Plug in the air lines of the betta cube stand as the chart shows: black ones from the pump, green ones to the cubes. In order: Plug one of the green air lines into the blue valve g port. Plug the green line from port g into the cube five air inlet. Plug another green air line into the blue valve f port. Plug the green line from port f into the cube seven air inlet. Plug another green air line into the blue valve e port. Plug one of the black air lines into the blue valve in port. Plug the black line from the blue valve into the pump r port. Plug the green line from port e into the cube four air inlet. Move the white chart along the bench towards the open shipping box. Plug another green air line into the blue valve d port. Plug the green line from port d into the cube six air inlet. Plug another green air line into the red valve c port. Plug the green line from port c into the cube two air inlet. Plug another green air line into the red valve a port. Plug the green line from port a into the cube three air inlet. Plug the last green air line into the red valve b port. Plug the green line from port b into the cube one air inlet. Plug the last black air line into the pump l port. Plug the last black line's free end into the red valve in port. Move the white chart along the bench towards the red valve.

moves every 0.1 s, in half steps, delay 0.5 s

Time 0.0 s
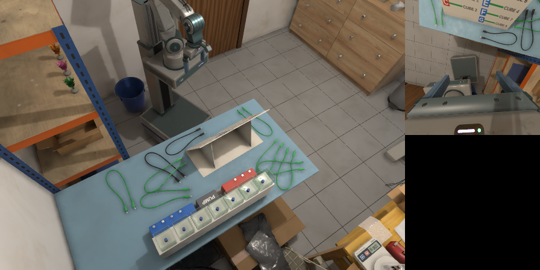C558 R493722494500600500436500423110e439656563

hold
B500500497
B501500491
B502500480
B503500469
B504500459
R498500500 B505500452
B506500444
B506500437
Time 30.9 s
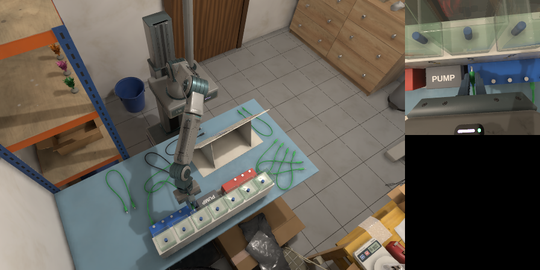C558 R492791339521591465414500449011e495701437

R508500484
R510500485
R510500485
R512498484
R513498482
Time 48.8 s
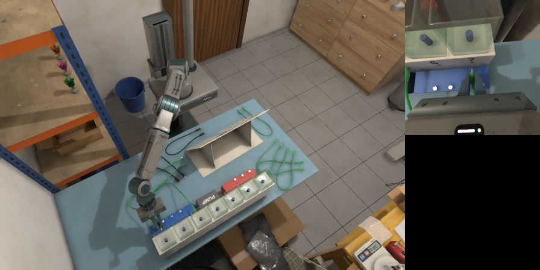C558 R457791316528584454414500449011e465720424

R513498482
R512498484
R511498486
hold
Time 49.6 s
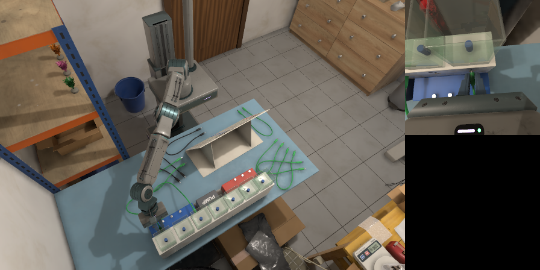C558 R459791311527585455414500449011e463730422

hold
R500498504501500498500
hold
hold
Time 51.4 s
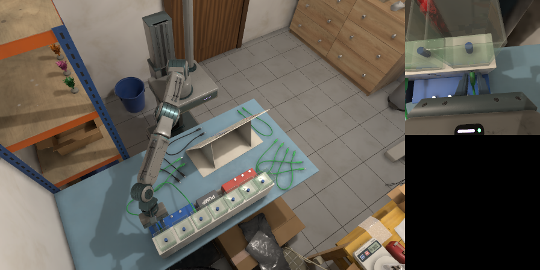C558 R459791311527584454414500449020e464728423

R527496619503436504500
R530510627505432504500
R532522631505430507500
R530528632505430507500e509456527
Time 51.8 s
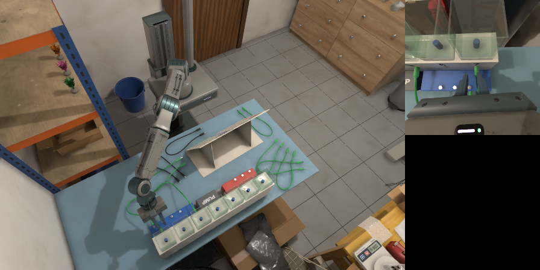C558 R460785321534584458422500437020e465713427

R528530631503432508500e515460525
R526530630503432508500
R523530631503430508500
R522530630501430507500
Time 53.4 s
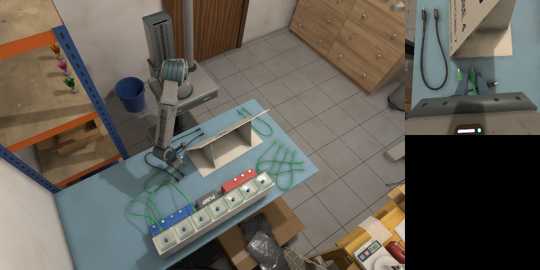C558 R477807404533591524558500419020e472685444

R499540506498502504500
R498538504
R500530500
R500520500
R500510500
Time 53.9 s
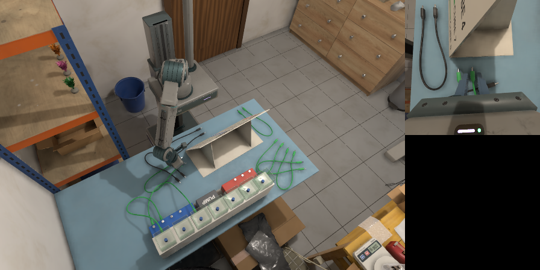C558 R477809404532592523558500419020e472687442

hold
hold
R500504500499500502480
R500502500
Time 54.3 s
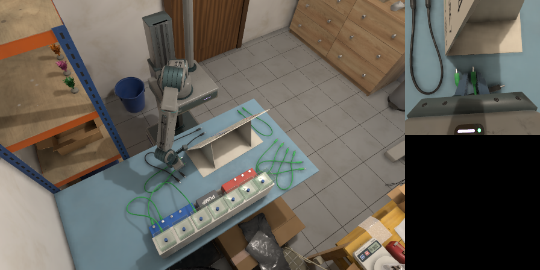C558 R477816405531592522558500418020e472690440

hold
hold
hold
R502490501
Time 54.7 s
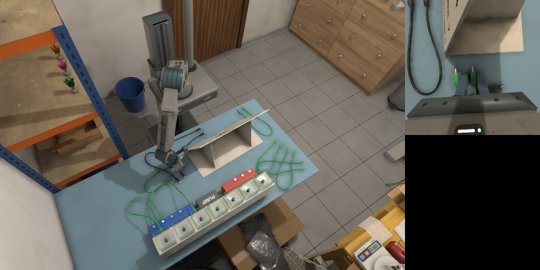C558 R477817405531592522558500418019e472690440

R501474498501504498500
R497450483501514498500
R491434464500526500500
R487426440500544500500e503474521
R482430422500560500500e502484514
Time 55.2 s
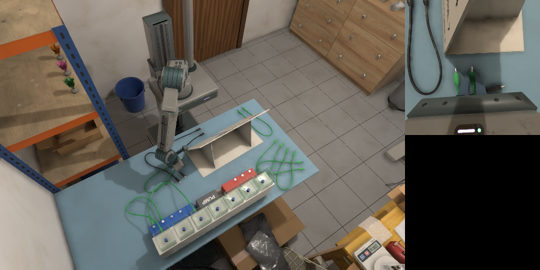C558 R477817405530593522558500418011e472690440

R478446412500568500500e500496504
R477466409500572500500
R478484412500572500500
R478496412498572499500
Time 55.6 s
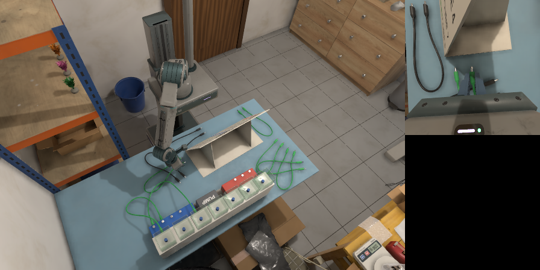C558 R476806399534593518546500411011e472684445

R475500413498572499500
R475502413500570500500
R475504413498570499500
R476512411496568498500e522538473
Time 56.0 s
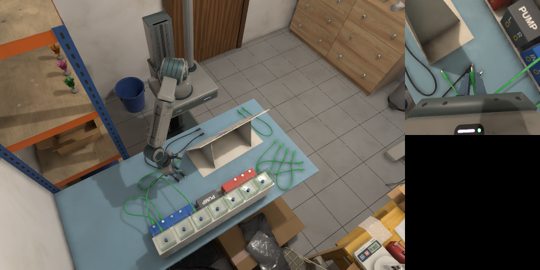C558 R471796381538593500497501400011e472685444

R475524413495562497500e518548467
R481538415494554495500e510556465
R487548436494538495500e501554470
R490552460495522497500
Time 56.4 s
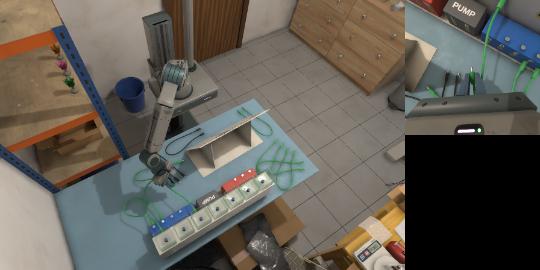C558 R466796362533593481448501415011e474691439

R497542479
R500528491
R499514497
hold
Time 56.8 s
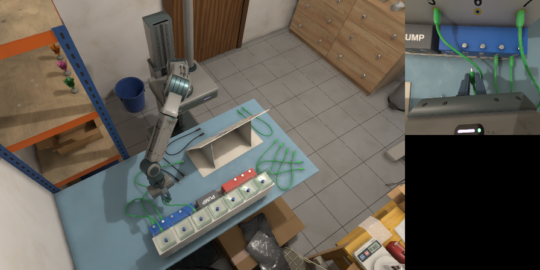C558 R462801345524591466417501444011e476702432

hold
R500500500
R500498500
R500488500
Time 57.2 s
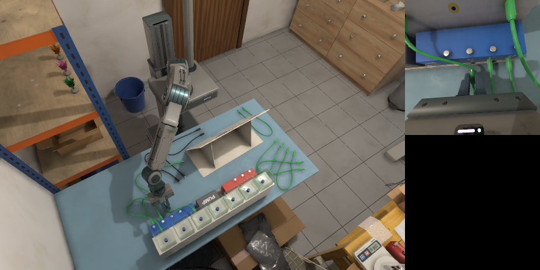C558 R461809341523590463414500449011e475707430

R497472501
R495450502
R495432502
R495424502
R495426502
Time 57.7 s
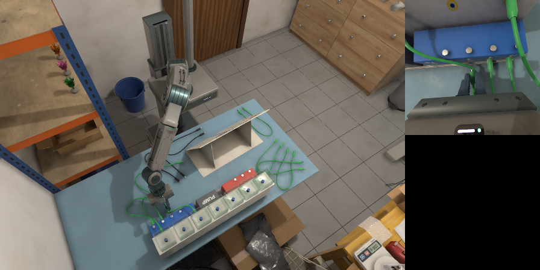C558 R461809340523590463414500449011e475707430

R495442502e508476515
R496460500
R500482500500500500500
hold
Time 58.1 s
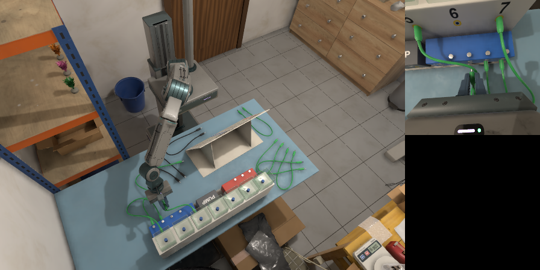C558 R460796341522590463414500449011e476700434

hold
hold
hold
hold
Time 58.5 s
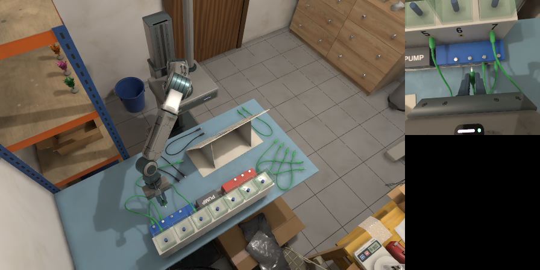C558 R459787341522590463414500449011e477696436

hold
hold
R501516503
R503534504
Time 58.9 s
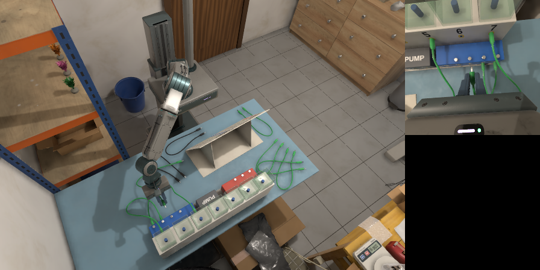C558 R459787341522590463414500449011e477696436

R505560503
R506576501
R507580499
R506568496
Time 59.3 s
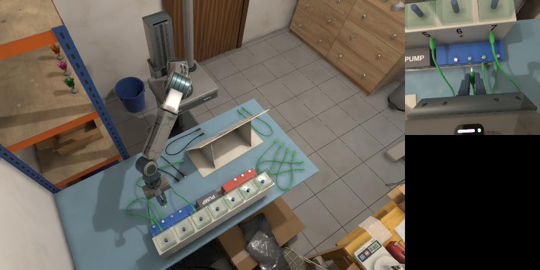C558 R459788341522590463414500449011e477696436

R504546495
R502528496
R501512498
hold
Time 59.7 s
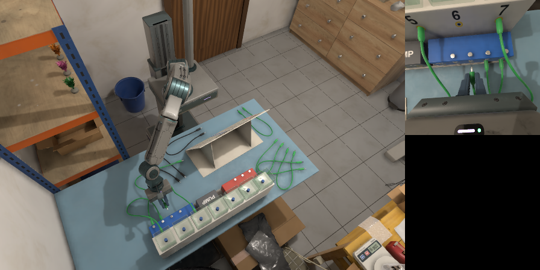C558 R460802341522590463414500449011e476702432

hold
hold
R504500495
R508500488
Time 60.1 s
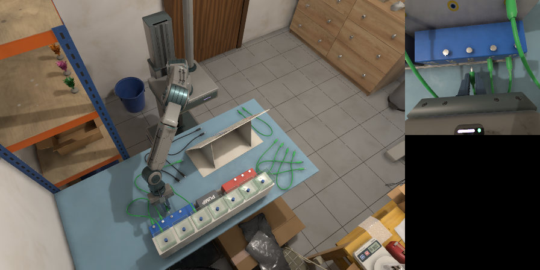C558 R461810341522590463414500449011e475707430

R510500485
R510500485
R510500485
R511500486e512514494
R512498484e512514494
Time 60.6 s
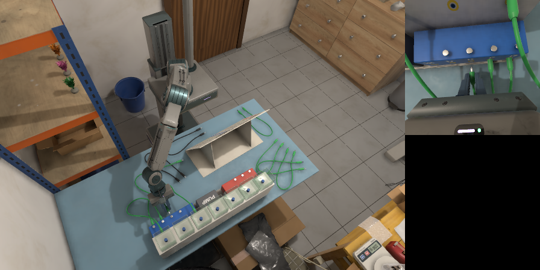C558 R462810340522590463414500449011e475707429

R514498480e509514495
R512498484
R510500483
R509500486
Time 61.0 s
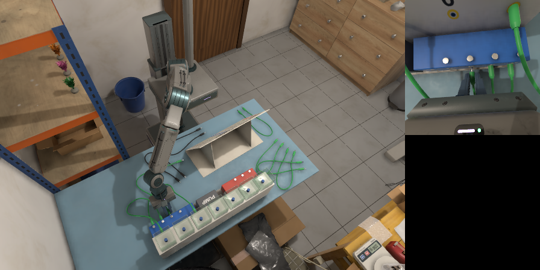C558 R463810337522590463414500449011e477710428

R506500492
R503500499
R501500503
hold
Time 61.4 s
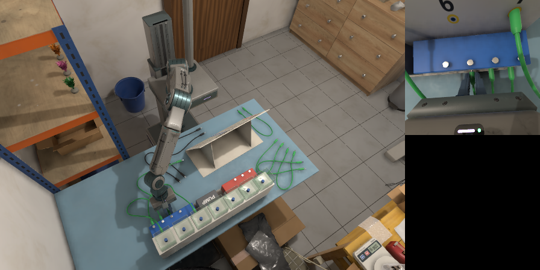C558 R464810335522591464414500449011e478712427

hold
R499498502
R499500502500500500510
R500500500500500500509
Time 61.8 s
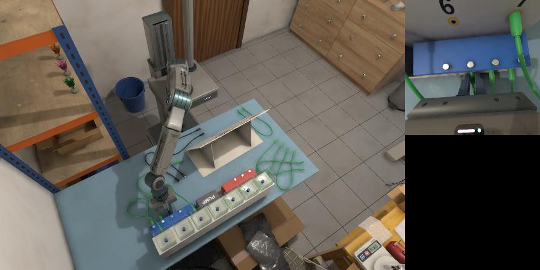C558 R465810335522590463414500449011e478712428

hold
hold
R500500500
hold
hold
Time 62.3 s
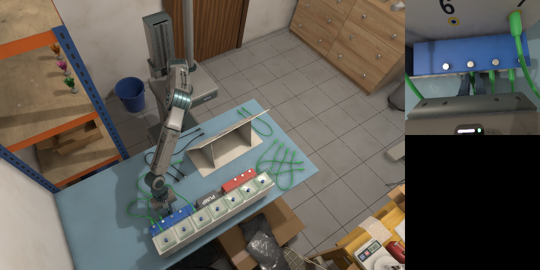C558 R465810335522590463414500449021e478711428

hold
hold
R498492504
R496480509
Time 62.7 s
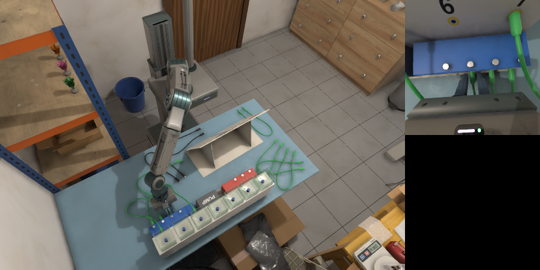C558 R465810335522590463414500449020e477712428

R492460521500498500500
R488440534500496500500
R482420551500492500500
R482410565500490500500
R489420579500490500500e500414560
R499442589500492500500e507420563
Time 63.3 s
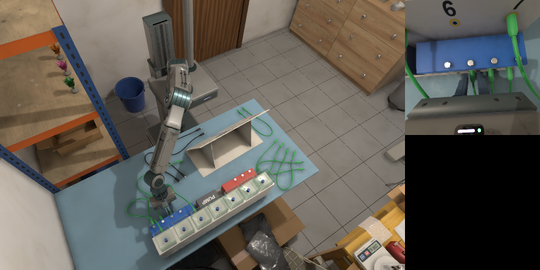C558 R464806337522590463414500449020e477707429

R516474601
R525502610502496501497
R534534605504486502497
R537558589504474502500
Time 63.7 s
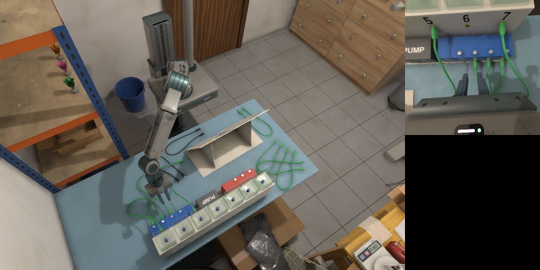C558 R460789350525590463417499444020e476690440

R532580562505468503500
R526588539505470503500
R515574519504480502500
R505548507502490501500
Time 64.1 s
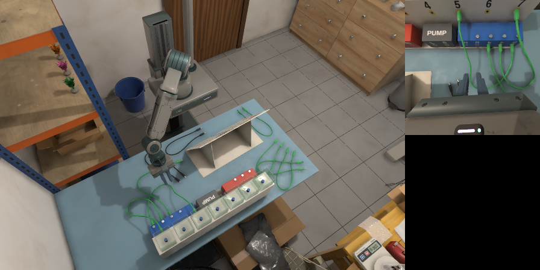C558 R465788372526590465421499439017e476677452

R501522503
hold
hold
R502500501
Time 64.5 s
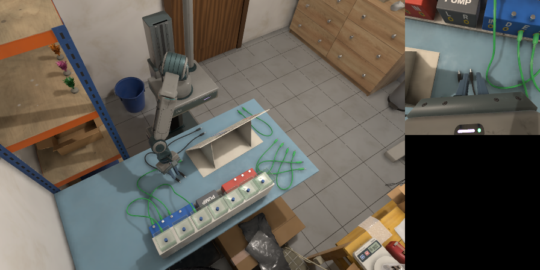C558 R471804381531591473434500424017e473682447

R502502501
R502514501e503508493
R499528502e501516485
R499540502e493522481
R499540502e491522482
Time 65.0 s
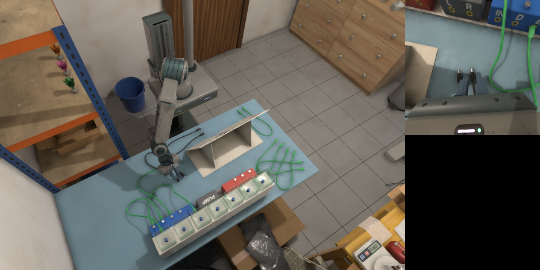C558 R471807381531591474436500423017e473683445

R499530502
R500518500
R500510500
hold
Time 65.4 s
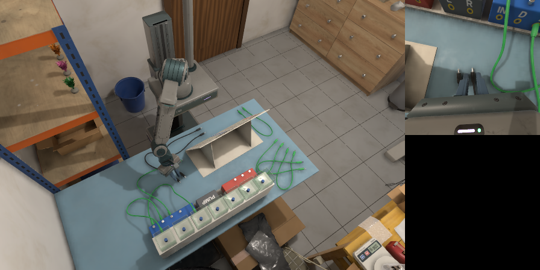C558 R471811382531591474436500423017e472686443

hold
R500502500500502500483
hold
hold
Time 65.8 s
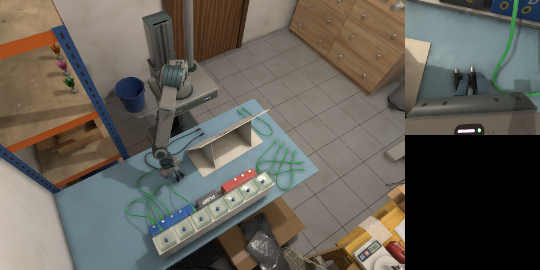C558 R471817382531591474436500423017e471689441

hold
hold
hold
hold
hold
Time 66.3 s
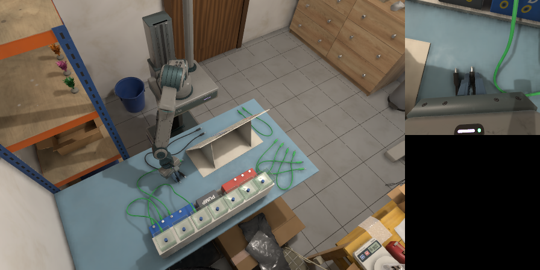C558 R471817382531591474435500424011e471689441

R500490500
R499476497500498500500
R503454488500494500500
R509436476500490500500
R520422459500484500500
R526418446500482500500
R533432440500492500500
R537454442500508500500
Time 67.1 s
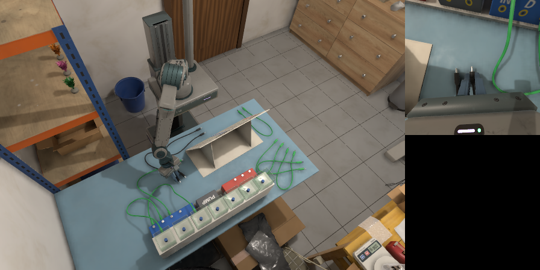C558 R471812381532591474436500423011e472686443

R542486449500530500500e549512495
R547512458500548500500
R542532467499552502500
R532542475499546502500
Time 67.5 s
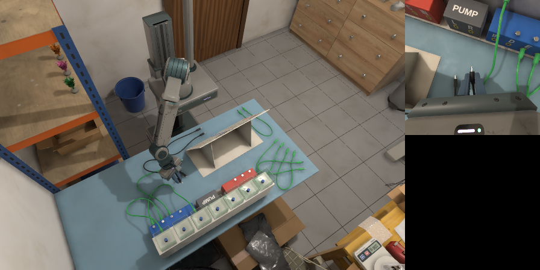C558 R476796371534591477444500417011e477684446

R518546482500530500500
R504546487500516500500
R486536482500506500500
R477524478
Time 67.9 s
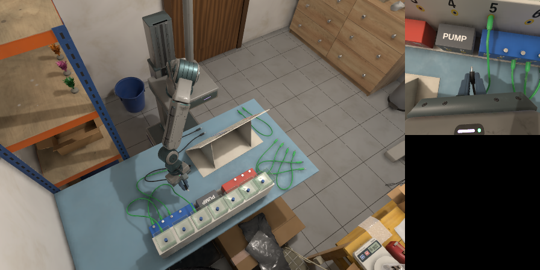C558 R485797361525592469423500436011e488687445

R472516475
R474512476
R479510483
R486508489
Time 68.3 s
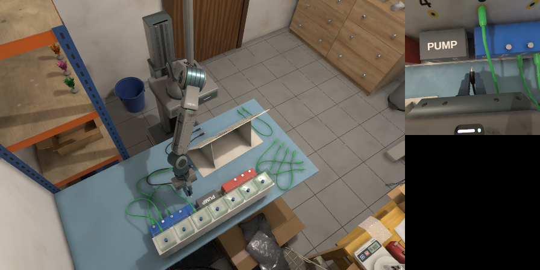C558 R487806357520592466414500449011e491693441

hold
hold
hold
hold
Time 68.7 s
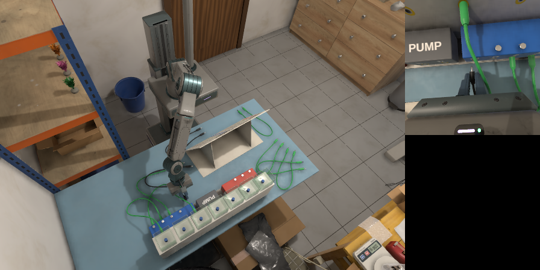C558 R481809353520592466414500449011e488698437

R502500496493500497500
R503500495488502492500
R500498496490502493500
hold
hold
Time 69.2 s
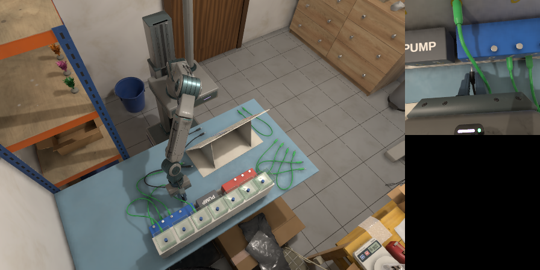C558 R480809352520592466414500449011e488698436

hold
hold
hold
R504500497
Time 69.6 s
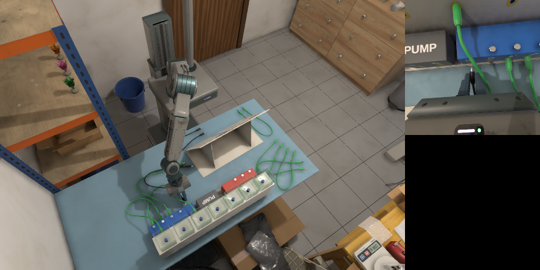C558 R481809351524589460414500449011e483697436

R505500494500498500500
R507500490
R508500488
R511500487
R511500486
R513500482
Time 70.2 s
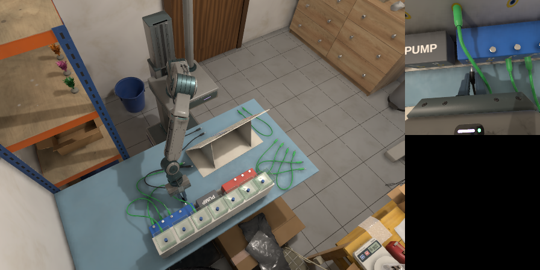C558 R481809351524589460414500449011e484697436

R516500477e516516494
R515498474
R515498474
hold
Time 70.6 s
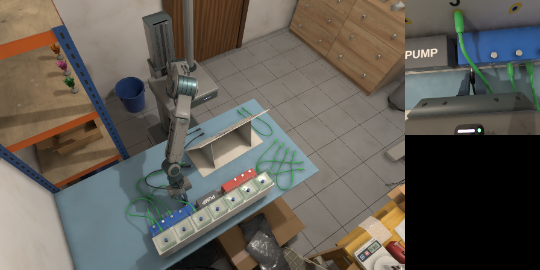C558 R482809349524589460414500449011e485699435

R511496486
R510496489
R508496493
hold
